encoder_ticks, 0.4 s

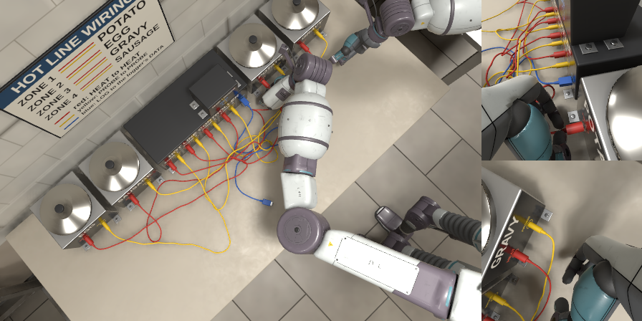R joints 83 52 -79 101 -99 57 -37, 731 -126 87, 21 87 -45, 5 -46 -88, 14, tips 24 34 133, 26 83 135, 9 54 93. L joints 82 22 -74 82 -140 98 -22, 824 57 37, 37 -30 -88, 6 -94 34, 0, tips 24 -45 133, 27 -71 136, 9 -54 93. Torso joints 501. Base. Camera 571 450 1260, 13 -12 -98, -73 -68 -2
2998,2636,1148,3192,922,2695,1625,14,24,34,133,26,83,135,9,54,93,2976,2298,1203,2979,452,3158,1802,0,24,-45,133,27,-71,136,9,-54,93,501,0,0,2048

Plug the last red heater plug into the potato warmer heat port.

2998,2636,1147,3192,922,2695,1625,14,24,34,133,26,83,135,9,54,92,2978,2297,1204,2975,457,3159,1799,0,24,-46,132,28,-67,135,9,-55,93,501,0,0,2048
